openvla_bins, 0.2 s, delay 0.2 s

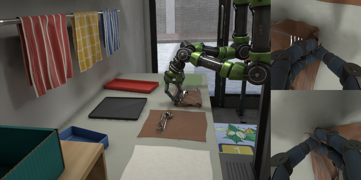R 265 -37 1476, 12 94 32, 95 -1 -32, 0, tips 0 -5 146, 12 7 147, -12 7 147. L 209 40 1272, 12 94 32, -98 7 16, 0, tips 0 6 147, 12 -5 148, -12 -5 147. Base. Camera 515, -6 -94 -33

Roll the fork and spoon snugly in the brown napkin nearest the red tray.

130 126 128 128 128 127 1 128 128 128 128 128 128 128 128 128 130 127 126 127 129 126 0 128 128 128 128 128 128 128 128 128 128 128 128
